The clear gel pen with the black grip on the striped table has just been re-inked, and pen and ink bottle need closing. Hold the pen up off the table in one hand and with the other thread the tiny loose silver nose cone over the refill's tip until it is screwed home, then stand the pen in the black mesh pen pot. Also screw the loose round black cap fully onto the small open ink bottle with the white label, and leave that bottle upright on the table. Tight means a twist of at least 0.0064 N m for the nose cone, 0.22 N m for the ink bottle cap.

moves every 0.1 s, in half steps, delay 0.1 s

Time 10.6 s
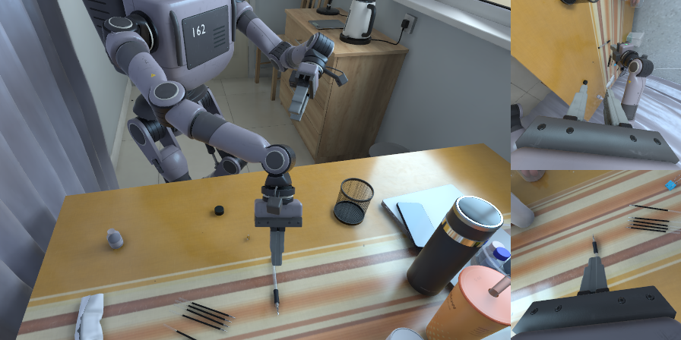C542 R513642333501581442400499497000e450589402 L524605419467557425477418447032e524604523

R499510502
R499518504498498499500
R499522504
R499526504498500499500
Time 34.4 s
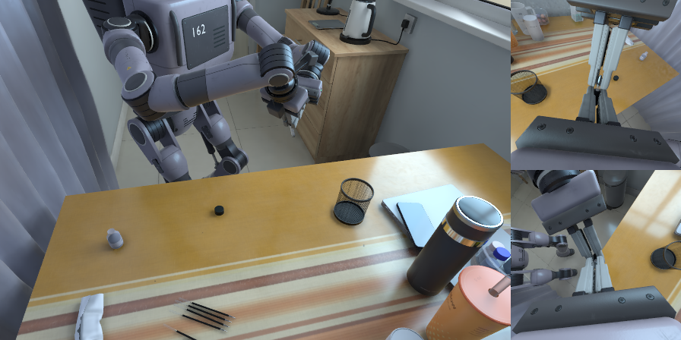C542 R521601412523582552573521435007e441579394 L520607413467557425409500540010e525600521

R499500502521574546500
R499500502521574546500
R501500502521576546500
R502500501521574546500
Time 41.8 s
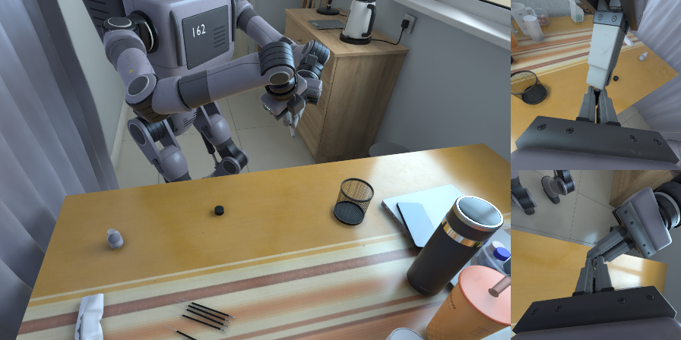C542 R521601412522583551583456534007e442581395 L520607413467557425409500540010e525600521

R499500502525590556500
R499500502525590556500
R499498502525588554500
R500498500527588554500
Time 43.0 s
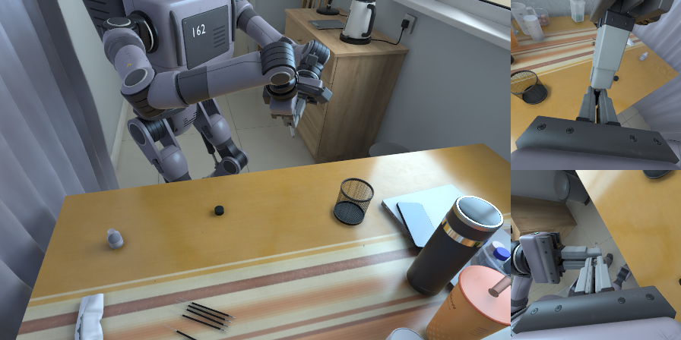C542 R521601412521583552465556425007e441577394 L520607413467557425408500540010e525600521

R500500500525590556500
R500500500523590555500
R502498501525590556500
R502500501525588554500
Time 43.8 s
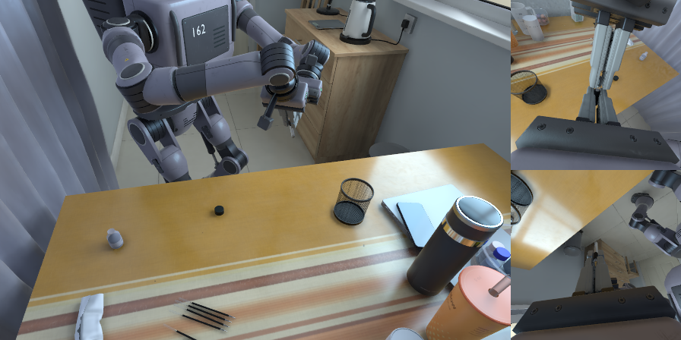C542 R521601413522582552412494548007e439574393 L520607413467557425409500540010e525600521

R500500500525590556500
R500500500525588554500
R500500500521568542500
R500500500510532522500
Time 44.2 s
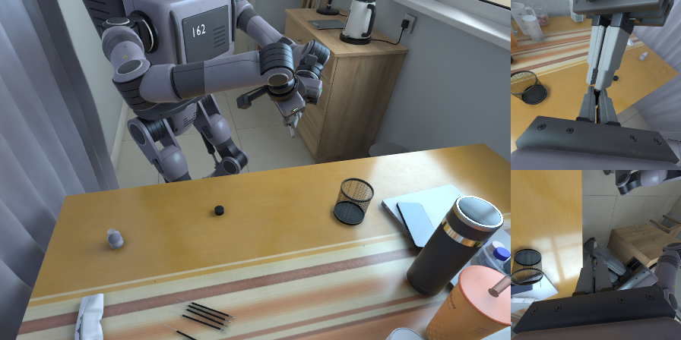C542 R521601412523582552465457583007e439572393 L520607413467557425409500541010e525600521

hold
hold
R500500500501500498510
R500500500501500498506
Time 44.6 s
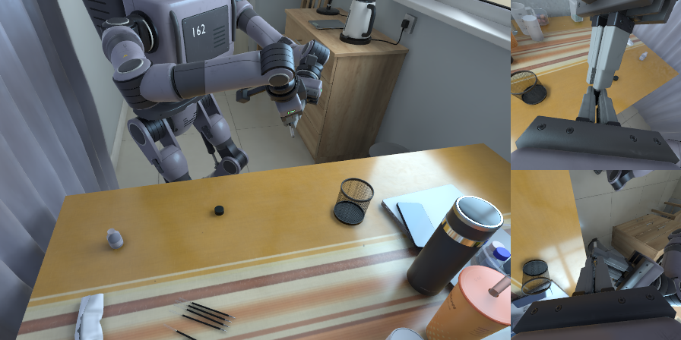C542 R521601412523582552469455584007e439572393 L520607413467557425409500541010e525600521

hold
hold
hold
hold
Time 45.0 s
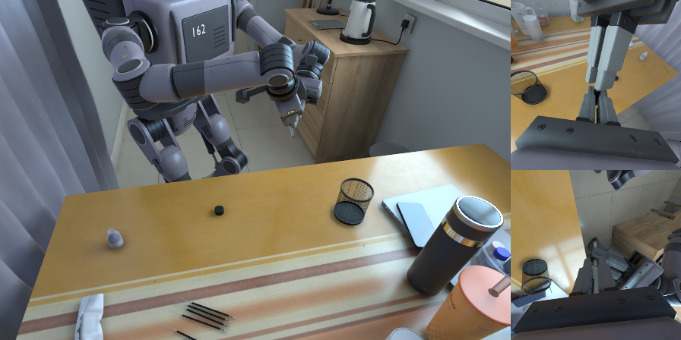C542 R521601412523582553469455584013e439572393 L520607413467557425409500540010e525600521

R500500500497494497500
R500500500489462476500
R500500500480428454500
R500502500476416447500
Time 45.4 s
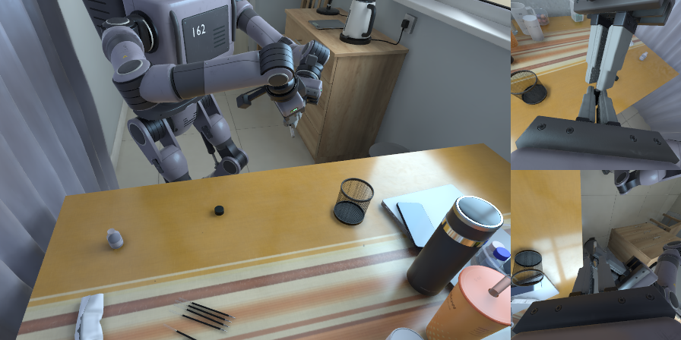C542 R521601412523582553439470573013e439573393 L520607413467557425409500540010e525600521

R502500501475412444500
R499498502475412444500
R500500500475412444500
R500502500476410442500
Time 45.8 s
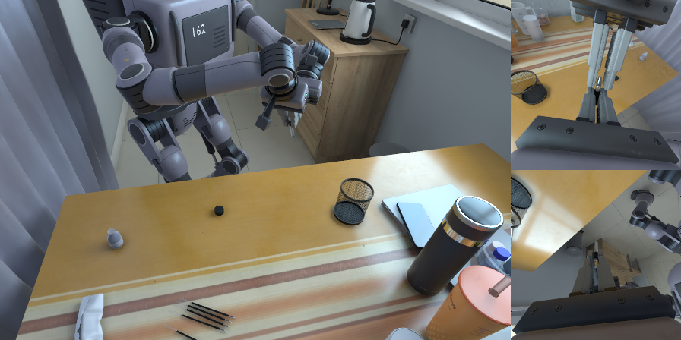C542 R521601413522582553403515519013e440575393 L520607413467557425409500540010e525600521

R500500500476412442500
R498500499475412444500
R500500500473412444500
R502500501474412442500
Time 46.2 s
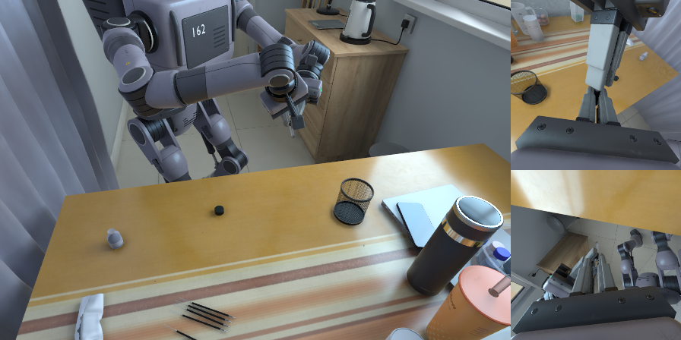C542 R521601412522582553429550451013e440577394 L520607413467557425409500540010e525600521

R500500500475412444500
R500500500475410444500
R500500500475410444500
R500500500476410442500
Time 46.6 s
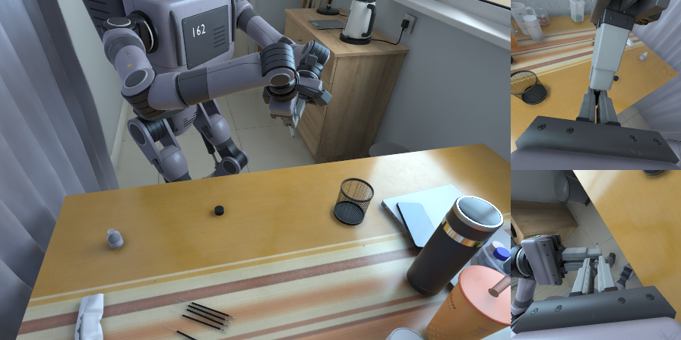C542 R521601413522582553501554416013e441578394 L520607413467557425409500540010e525600521

R500500500476412442500
R500500500475412444500
R500500500475410444500
R500500500475410444500
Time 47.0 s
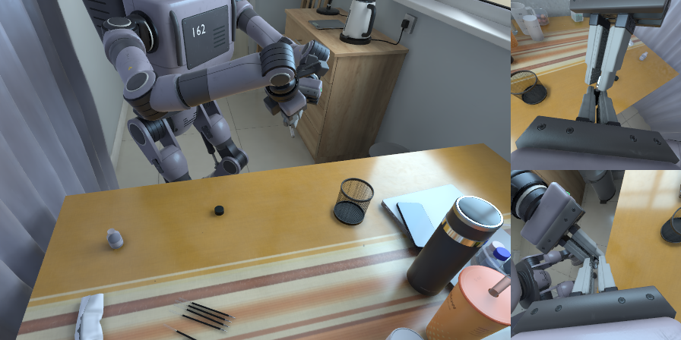C542 R521601413522582552572523435013e442580395 L520607413467557425409500540010e525600521

R500502500476412442500
R500500500476412442500
R501500498475412444500
R500500500475410444500
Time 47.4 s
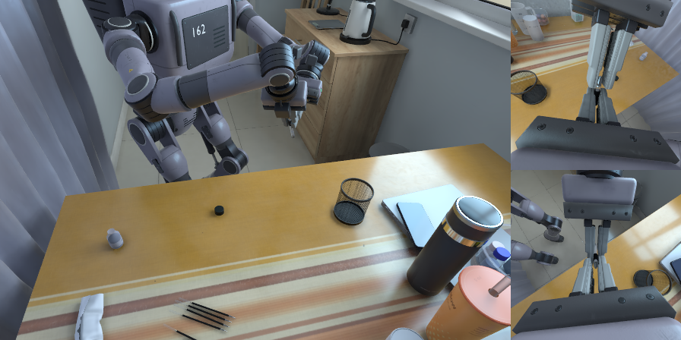C542 R521601412522582552597476496013e442581395 L520607413467557425409500540010e525600521

R500500500475412444500
R500500500475412444500
R500500500476410442500
R500500500476410442500
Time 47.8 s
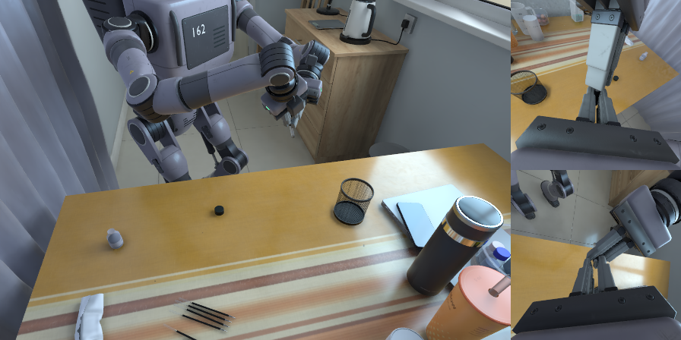C542 R521601412522582552559446560013e442582395 L520607413467557425409500540010e525600521

R500500500476418447500
R500500500485450468500
R500500500495484490500
hold
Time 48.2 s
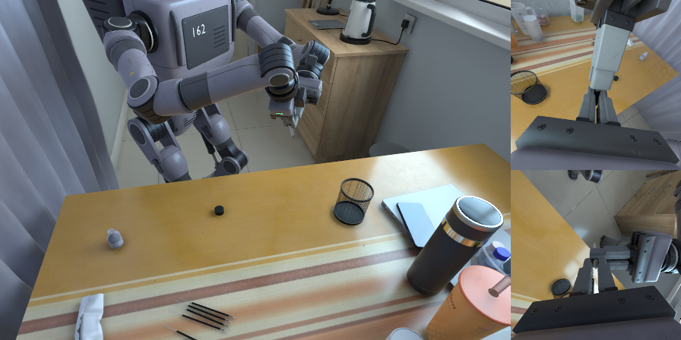C542 R521601412523582552516444581013e443583395 L520607413467557425409500540010e525600521

R500500500500500500487
hold
hold
hold
R500500500501506504500
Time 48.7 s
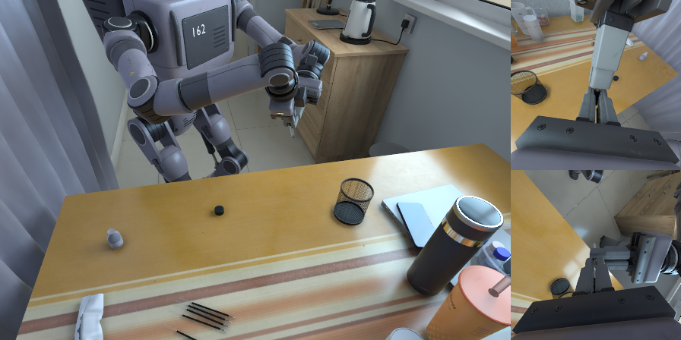C542 R521601412523582552516444581007e443583395 L520607413467557425409500540010e525600521

R500500500509538524500
R500500500520572544500
R500500500525586554500
R500500500525588556500
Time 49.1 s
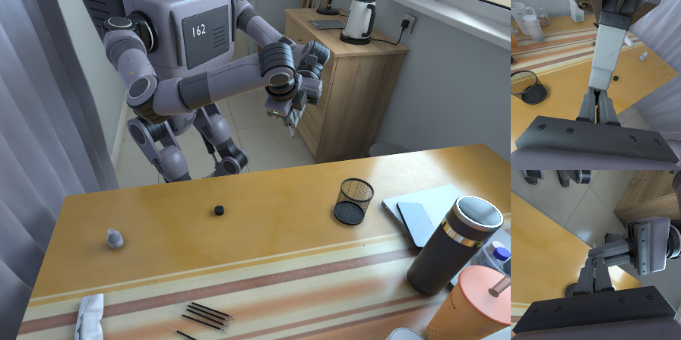C542 R521601412523582552556445562007e442582395 L520607413467557425409500540010e525600521

R500500500525588556500
R500500500525588556500
R500500500527588556500
R500500500527588556500
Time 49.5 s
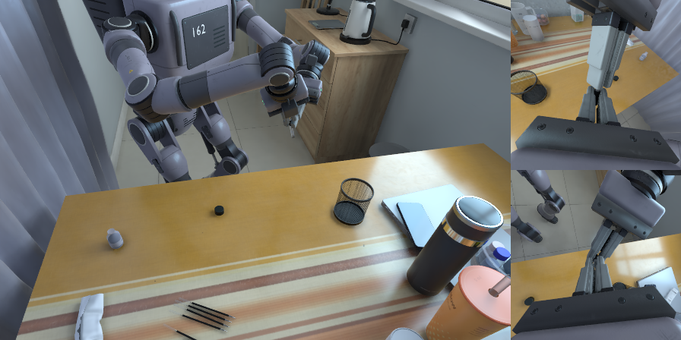C542 R521602412522583552597475499007e442581395 L520607413467557425408500540010e525600521

R500500500525588556500
R500500500524590558500
R500500500524590558500
R500500500525588556500
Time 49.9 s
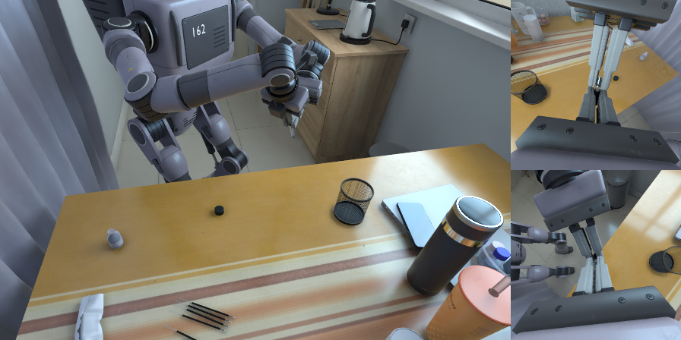C542 R521602412522582552575521437007e442580395 L520607413467557425409500540010e525600521

R500500500525590556500
R500500500525590556500
R500500500525588556500
R500500500525588556500
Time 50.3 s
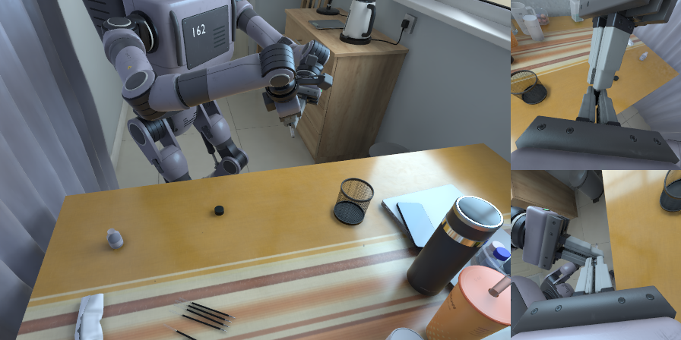C542 R521602412522582553504553415007e441579394 L520607413467557425409500540010e525600521

R500500500524590558500
R500500500524590558500
R500500500527590556500
R500500500525588556500
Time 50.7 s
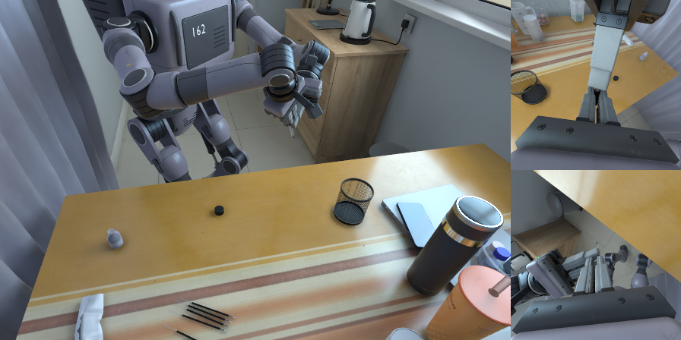C542 R521602412522582553431551449007e440577394 L520607413467557425409500540010e525600521

R500500500524588558500
R502500501525590556500
R500500500525590556500
R500500500527590556500
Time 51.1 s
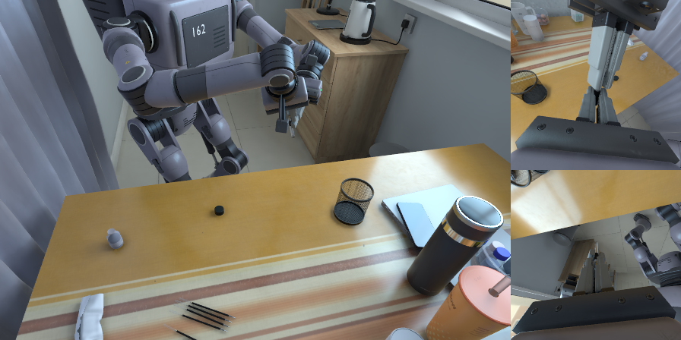C542 R521602413523582553403517516007e440575393 L520607413467557425409500540010e525600521

R500500500525588556500
R500500500525588556500
R500500500525588556500e497484497
R500500500524582553500
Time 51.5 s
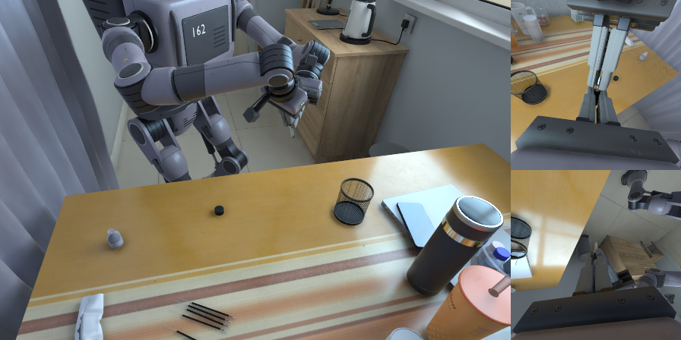C542 R521602412523582552437471572007e439573393 L520607413467557425409500540010e525600521

R500500500515552534500
hold
hold
R500500500500500500500
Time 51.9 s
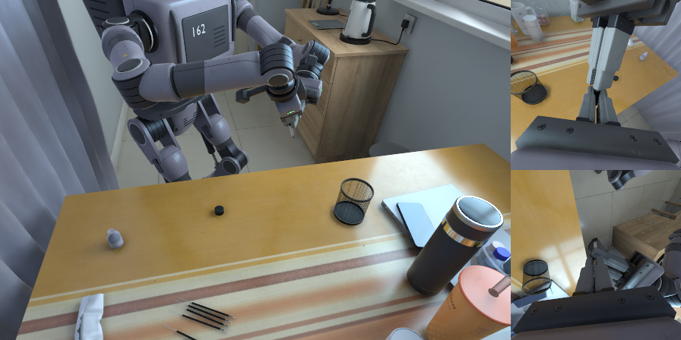C542 R521602412523582552470455584007e439572393 L520607413467557425409500540010e525600521

hold
R500500500500500500510
R500500500500500500506
hold
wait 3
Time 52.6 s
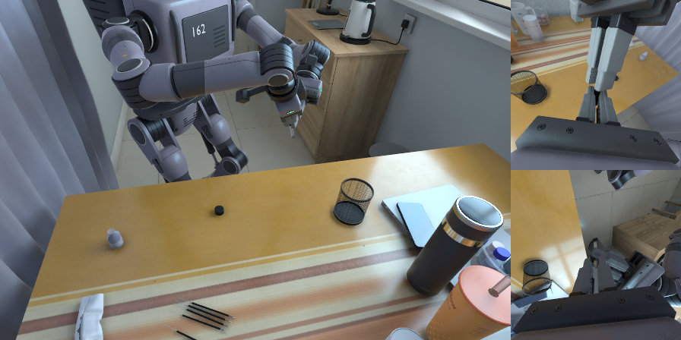C542 R521602412523582552470455584013e439572393 L520607413467557425409500540010e525600521

R500500500499494496500
R500500500491462476500
R500500500480428454500
R500500500475414446500
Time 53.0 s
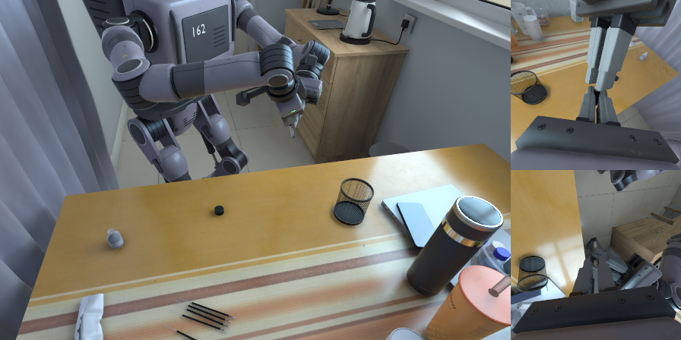C542 R521602412523582553448465578013e439573393 L520607413467557425409500540010e525600521

R500500500473412444500
R500500500475412444500
R500502500475412444500
R500500500475410444500
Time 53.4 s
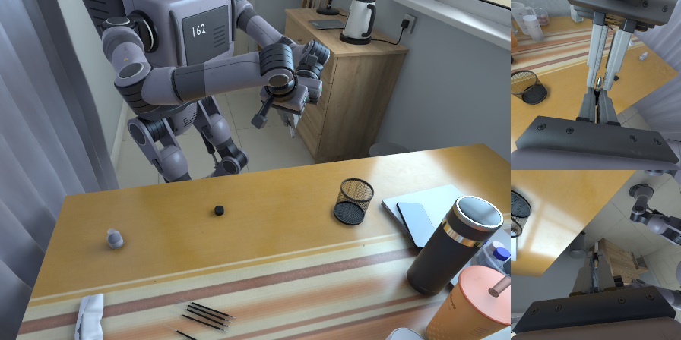C542 R521602412523582552404509528013e439575393 L520607413467557425409500540010e525600521

R500500500473410444500
R500500500473412444500
R500500500475412444500
R500500500475410444500
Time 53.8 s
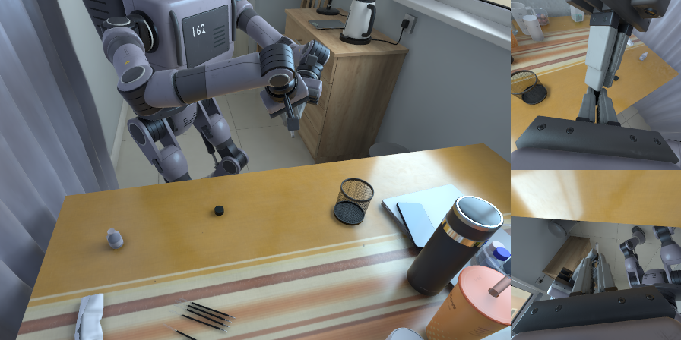C542 R521602412522582552422547459013e440577394 L520607413467557425409500540010e525600521

R500500500475412444500
R500500500476410442500
R500500500475410444500
R500500500473412444500
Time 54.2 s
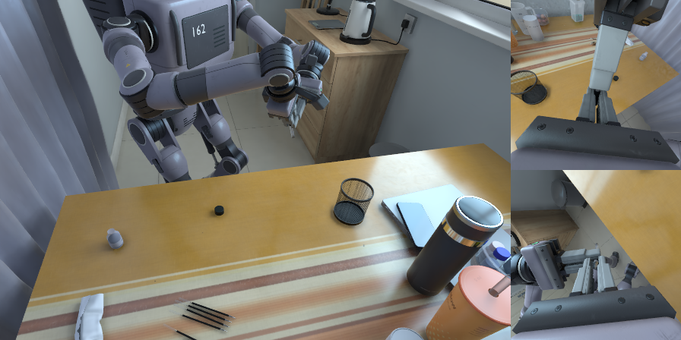C542 R521602412522582552490555417013e441578394 L520607413467557425409500540010e525600521

R500500500473412444500
R500500500475412444500
R502500501475410444500
R500500500475410444500
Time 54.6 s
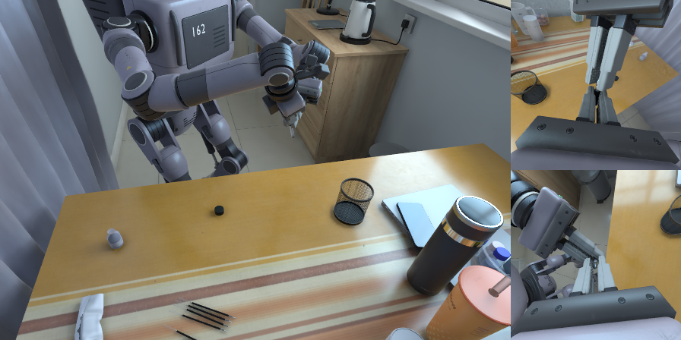C542 R521602413523583552565527429013e441580394 L520607413467557425409500540010e525600521

R500500500475412444500
R500500500475412444500
R500500500475412444500
R500502500475410444500
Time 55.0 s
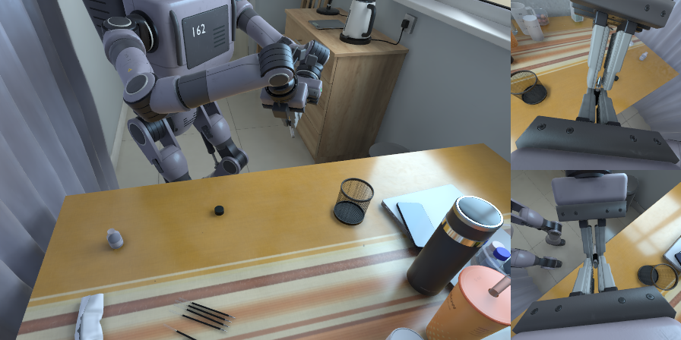C542 R521602412523582552597482486013e441581395 L520607413467557425409500540010e525600521

R500500500473410444500
R500500500475412444500
R500500500475410444500
R500500500475410444500
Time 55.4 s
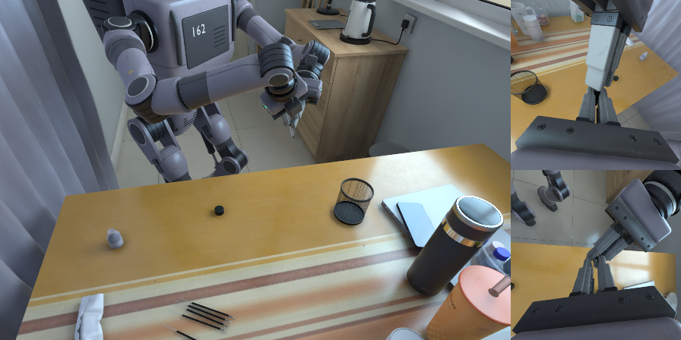C542 R521602412523582552567448553013e442582395 L520607413467557425409500540010e525600521

R500500500476416447500
R500500500485450468500
R500500500495484490500
hold
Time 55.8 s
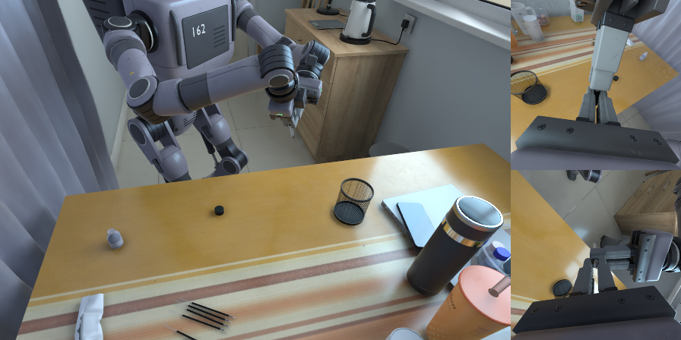C542 R521602412523582552517444581013e442583395 L520607413467557425409500540010e525600521

R500500500500500500487
hold
hold
hold
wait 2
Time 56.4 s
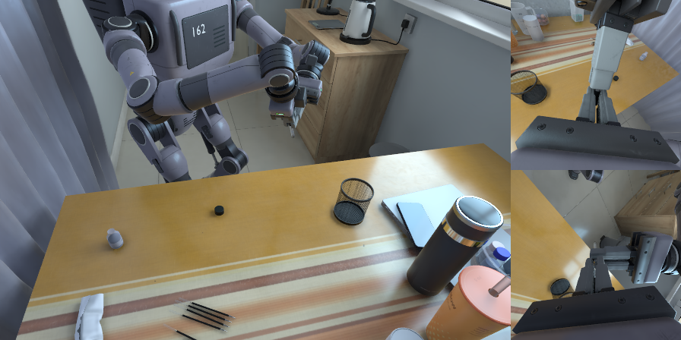C542 R521602412523582552517444581007e442583395 L520607413467557425409500540010e525600521

R500500500501506502500
R500500500510536522500
R500500500519566541500
R500500500522580551500
